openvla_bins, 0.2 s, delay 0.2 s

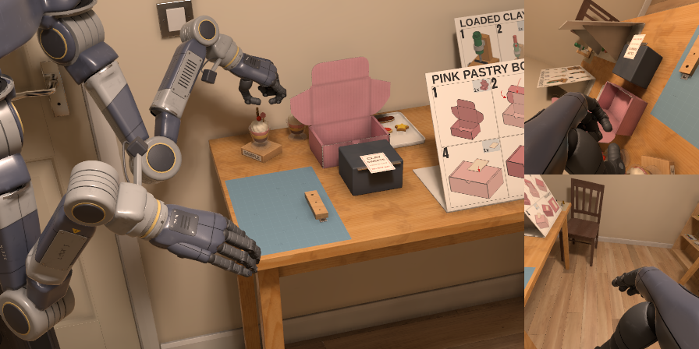R -69 121 1040, 22 54 81, 97 -3 -24, 96, tips 15 -12 123, 21 106 124, 4 106 125, -13 107 122, -28 104 102. L 9 -165 1571, 17 65 75, -98 3 19, 8, tips 17 -30 106, 18 -63 108, 6 -44 74, -10 -40 66, -22 -39 60. Base. Camera 828, -7 -86 -51

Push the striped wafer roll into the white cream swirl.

done
